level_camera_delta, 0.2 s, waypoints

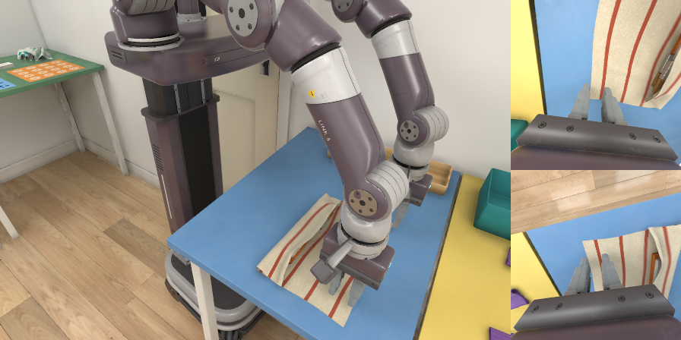R 154 472 308, -1 100 0, -79 -1 61, 24. L 295 472 488, 0 100 1, -80 -1 60, 24. Base. Camera 518, 0 58 82, 100 0 0

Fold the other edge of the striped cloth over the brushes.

R502512499 L498511502 B500500500
